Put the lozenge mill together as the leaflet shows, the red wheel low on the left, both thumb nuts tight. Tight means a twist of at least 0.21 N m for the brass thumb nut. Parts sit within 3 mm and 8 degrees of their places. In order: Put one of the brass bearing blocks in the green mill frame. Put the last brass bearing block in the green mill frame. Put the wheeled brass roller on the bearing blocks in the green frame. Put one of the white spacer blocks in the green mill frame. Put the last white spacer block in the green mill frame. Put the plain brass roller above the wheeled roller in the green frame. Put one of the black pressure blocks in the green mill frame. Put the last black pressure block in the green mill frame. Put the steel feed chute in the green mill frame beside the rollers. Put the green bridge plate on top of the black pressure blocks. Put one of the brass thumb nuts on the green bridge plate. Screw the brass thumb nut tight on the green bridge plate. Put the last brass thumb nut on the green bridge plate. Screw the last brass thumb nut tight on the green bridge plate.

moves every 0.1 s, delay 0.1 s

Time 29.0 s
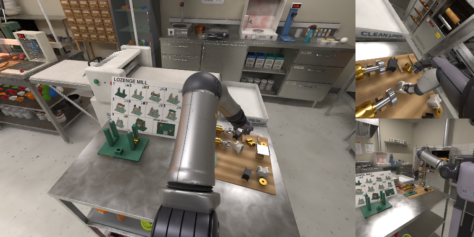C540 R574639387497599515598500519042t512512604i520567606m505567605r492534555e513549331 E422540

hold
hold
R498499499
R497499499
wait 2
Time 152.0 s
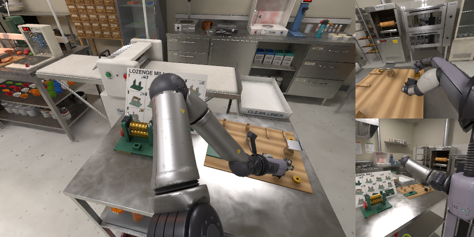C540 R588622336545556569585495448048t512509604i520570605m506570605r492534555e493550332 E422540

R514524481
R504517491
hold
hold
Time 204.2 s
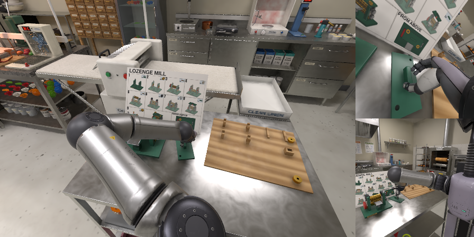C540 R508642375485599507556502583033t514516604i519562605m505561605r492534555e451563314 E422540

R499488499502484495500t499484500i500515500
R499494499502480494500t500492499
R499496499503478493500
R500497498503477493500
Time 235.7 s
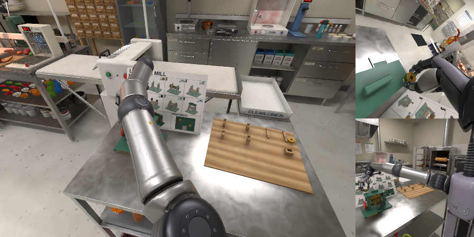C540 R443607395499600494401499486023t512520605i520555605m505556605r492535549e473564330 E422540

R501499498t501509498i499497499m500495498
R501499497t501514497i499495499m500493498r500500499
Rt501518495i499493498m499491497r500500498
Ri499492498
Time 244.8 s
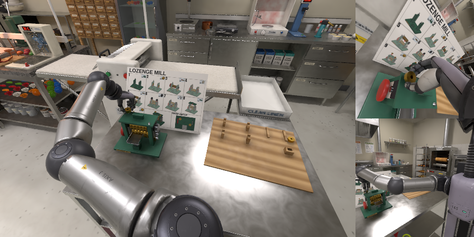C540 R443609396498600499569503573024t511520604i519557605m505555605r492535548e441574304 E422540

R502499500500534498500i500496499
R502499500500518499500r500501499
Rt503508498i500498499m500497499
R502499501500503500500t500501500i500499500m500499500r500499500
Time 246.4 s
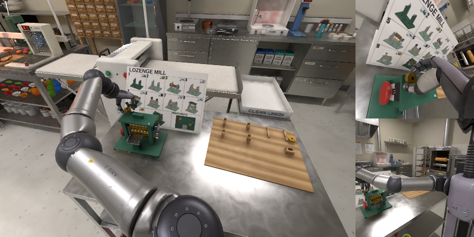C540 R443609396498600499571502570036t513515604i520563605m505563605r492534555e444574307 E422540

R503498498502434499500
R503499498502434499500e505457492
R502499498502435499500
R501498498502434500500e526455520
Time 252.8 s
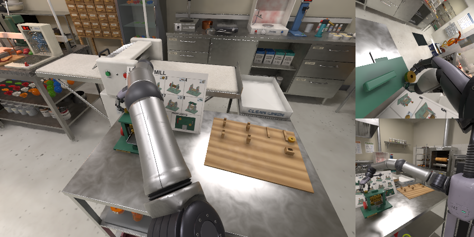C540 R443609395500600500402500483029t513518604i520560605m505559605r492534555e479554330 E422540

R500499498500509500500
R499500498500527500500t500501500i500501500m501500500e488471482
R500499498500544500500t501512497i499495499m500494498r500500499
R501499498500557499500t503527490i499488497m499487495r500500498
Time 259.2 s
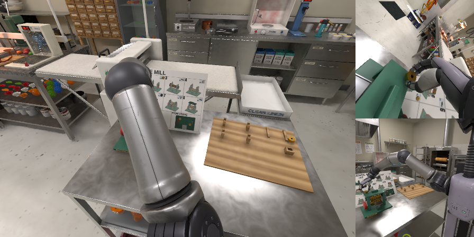C540 R443609395500600499412501548021t511524604i520557605m505556605r492534552e474538319 E422540

R501499499500569499500t504516495i498492498m500493498r500500498
R501499500501567500500t503514495i498492498m500494498r500500498e431544458
R501500500501566499500t501509498i499495499m500497499r500501498
R500500500501566500500
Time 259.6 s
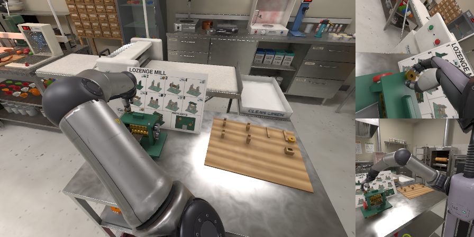C540 R444609395500600498473502596021t514524604i520558605m505556605r492534549e454541304 E422540

R500500500500568500500t500511497i499495499
R500500500500569499500t501514496i499494499m500497499r500501499
R501500500500569499500t503516495
R502500501500564498500m500496499
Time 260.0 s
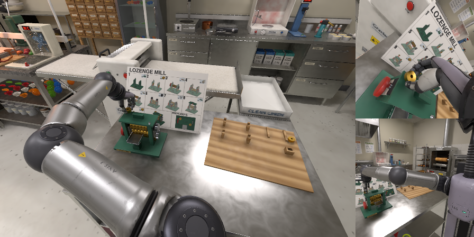C540 R444609396498600498546503588022t511522604i519557605m505556604r492535548e442563300 E422540

R503499501501550498500r499501499
R503499500500535498500t506515496
R503499500500520499500
R503499500500510500500t506515496m500497499
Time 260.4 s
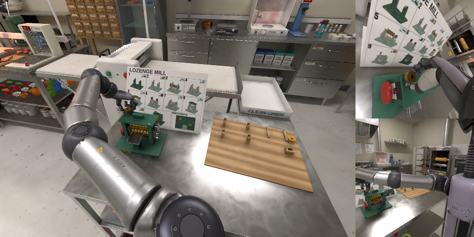C540 R443609396499600500589501545021t510522604i519557605m505556605r491536547e448570313 E422540

hold
Rt505514496
hold
Rt505514496
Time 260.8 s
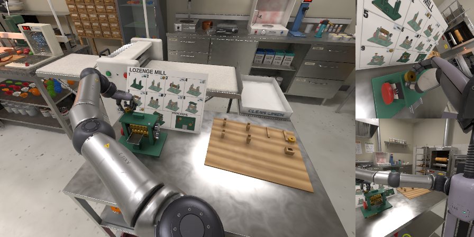C540 R444609395499600500593501537022t511522604i519557605m505556605r491536546e451570316 E422540

Rt505515496
Rt505514496i500496498
Rt502506499i500498500m500499500
Rt500499500i500501500m500501500
Rt500498500i500502500m500502500
Rt500498500i500503500m500503500
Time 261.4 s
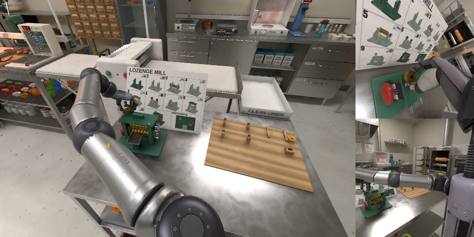C540 R444609395499600500593501537024t511520604i520557605m505556605r491536546e451570316 E422540

Rt501498500i500505500m500504500
Rt502496500m500506500r500499503
Rt502496500i500503500r500499504
R501499499t502497500i500502500r501499504
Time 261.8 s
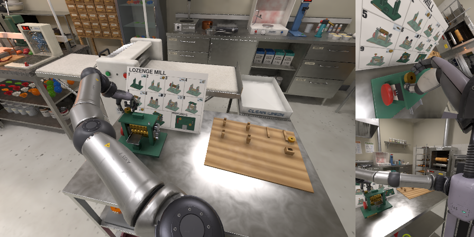C540 R444609396499600500593501537034t511516604i520562605m505562605r491536548e451570315 E422540

Rt501499500r501499505
Rm501501500
R500499499500488501500r500499504e488503487
R500499499500472501500
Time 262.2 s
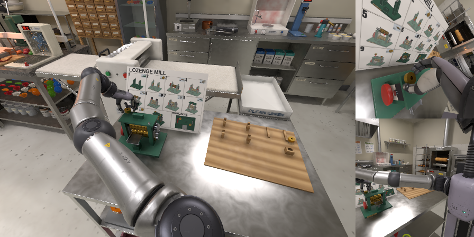C540 R444609396499600500593501538037t513514604i520564605m505564605r492534554e451570315 E422540

R500499498500458500500
R501498498501446500500
R502498498502439500500
R503498499502435500500e499454476
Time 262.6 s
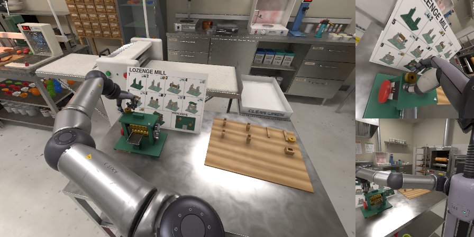C540 R444609396498600498564503577037t513514604i520564605m506564605r492534555e443568305 E422540

R503498499502434499500
R502498499503434499500
R502499499503434499500
R501499499502433500500e567446537
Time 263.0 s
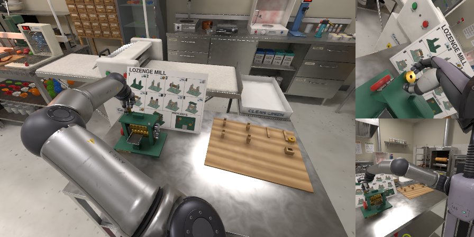C540 R444609396499600498493502600037t513514604i520564605m506564605r492534555e446550300 E422540

R500498499502431500500
R499498499502430501500e564489546
R499498499502430502500
R500498500502430502500
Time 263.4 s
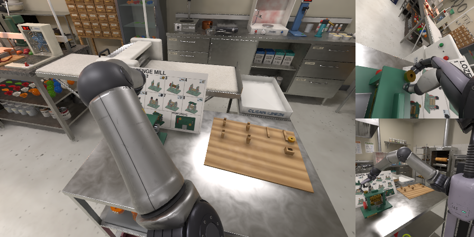C540 R444609396500600499425501566037t513514604i520564605m506564605r492534555e468536313 E422540

R502498500501431501500
R504499500501442500500
R506499499501458500500t500503500i500499500m500498500
R504499499500476500500t500505500i500496500m500496500
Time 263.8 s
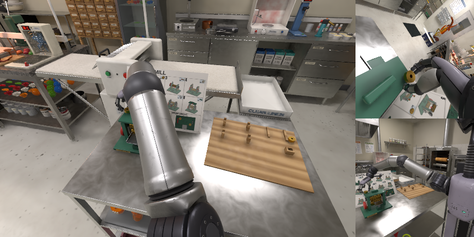C540 R443609396500600500400500497037t513514604i520564605m506564605r492534555e481547327 E422540

R503498498500489500500t500505500
Rt500504500i500501500m500496500
R501500498500501500500t500504500m500496500
R500500498500516500500t500504500i500501500m500501500e494480491
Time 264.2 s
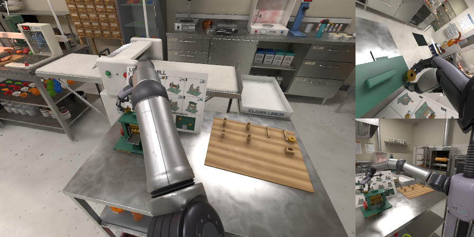C540 R444609396499600500402499483030t513519604i520563605m506560605r492534555e483554331 E422540

R499500498500533500500t500506499i500496500m500497499
R500499498500550499500t502518494i499489498m499491497r500500498
R501498498500560499500t504531487i498482496m499483494e476456462
R501498498499566499500t506536481i498481494m499483493r500500497
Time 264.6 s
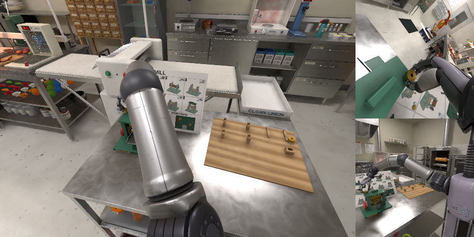C540 R444610396500600500402500521021t511524604i520560605m505556604r492534554e480545326 E422540

R501498499500569499500t506534483m500486494
R501498499500569499500t506532484r500500498e442498454
R500498500501568499500t506528488i498484496m500488496r500500498
R500498500501567499500t505522491i498488497m499491497r500500498
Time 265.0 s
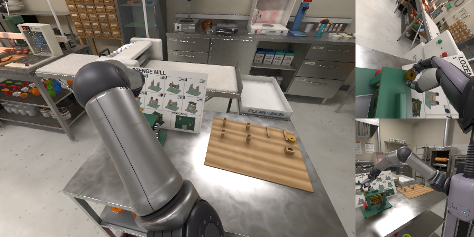C540 R444609396500600498445502584019t511525604i520559605m506555604r492534552e467536312 E422540

R500499501501566500500t504517494i499491498m499495499r500500498
R499499501501566500500t503511497i499495499m500499500r500500498
R499499502501567499500t503508499i499497500m500502501r500501498e466574494
R499500502500568498500t505506499i499499500m500503501
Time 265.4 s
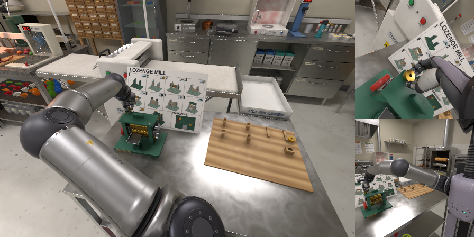C540 R445609396499600498517502598020t510522604i520557605m505553604r492534549e446551300 E422540

R498500501500569498500t506505499i500501500m500502500r500501499
R499500501500565498500t505505499m500501500r500501501
R502500501500552498500t504503500i501499501m500501501r500498506
R504500500500537498500t504504500
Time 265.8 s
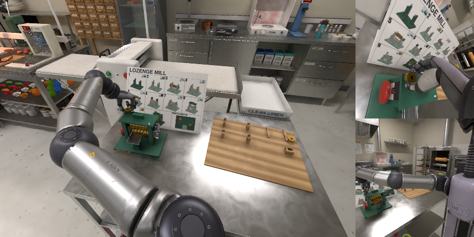C540 R444609396498600499580502560025t509519605i520557605m505556605r492535549e444569307 E422540

R504499499500522498500t505505500i500499500r500499505
Rt506507499r500501503
Rt505508499
Rt505509499
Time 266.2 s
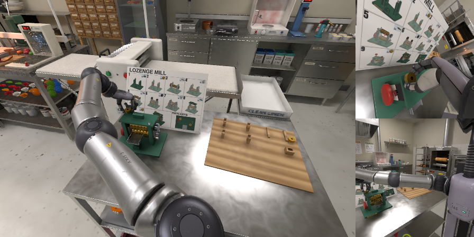C540 R444609396499600500593501538025t512518605i520556605m505557606r492534555e451571316 E422540

R503500500500501500500t504509498
Rt504510498
Rt504511498
Rm500499499
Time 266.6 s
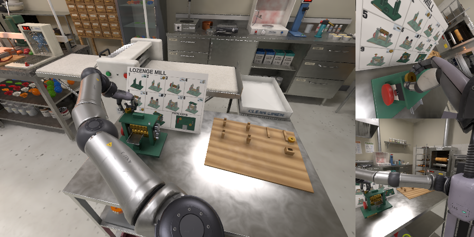C540 R444609396499600500593501537025t513519605i520556605m505557606r492534556e452571317 E422540

Rt503512498
hold
Rt502512497
Rt501508498i500504500m501503500
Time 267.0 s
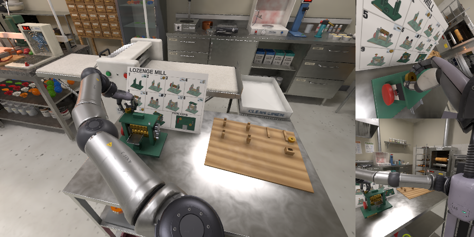C540 R444609396499600500593501537024t514520605i520556605m505557605r492534556e452571317 E422540

Rt501503498i500508500m501508500
Rt501502498m500508500
Rt501502498m500505500
Rt501502499
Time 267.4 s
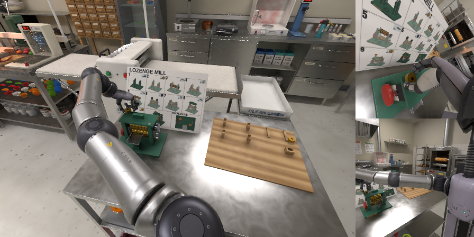C540 R444609396499600500593501537034t514518604i520563605m506564605r492534556e452571317 E422540

hold
R502498499499498500500t500502500m500499500
R502498499499486500500
R501499499500471500500t500502500e474498467
R501499498501459500500
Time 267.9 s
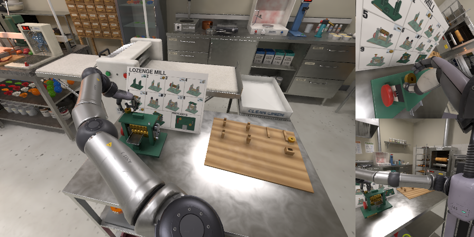C540 R444609396499600499592501540036t513516604i520564605m506564605r492534556e451571315 E422540

R502498497501448500500t499502500
R503498497501440500500e484470463
R503498497501435500500t498501500
R503498498502435500500t498501500
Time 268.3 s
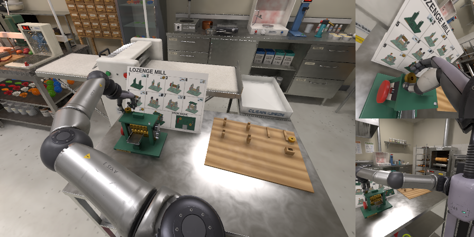C540 R444609396499600498557502582035t514516604i520564605m506564605r492534556e442565302 E422540

R502499498503435500500t499500500e534433508
R502499499503435500500t499500500
R501499498502434500500t500499500
R500498498502432500500t500498500
